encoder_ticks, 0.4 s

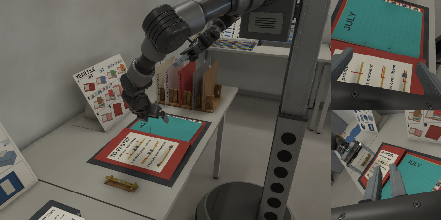R joints 51 33 -98 119 6 -31 81, 432 30 290, 41 81 -41, 70 -57 -43, 14. L joints 67 59 -122 86 -17 31 -149, 415 339 145, -1 -71 -71, -100 1 0, 110. Torso joints 915. Base. Camera -40 1306 690, 35 -83 -43, -92 -39 1
2629,2429,929,3405,2113,1691,2975,14,2815,2716,663,3030,1857,2403,354,110,915,0,0,2048

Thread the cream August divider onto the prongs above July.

2770,2553,906,3311,1970,1990,2974,14,2815,2716,663,3030,1856,2403,354,110,915,0,0,2048
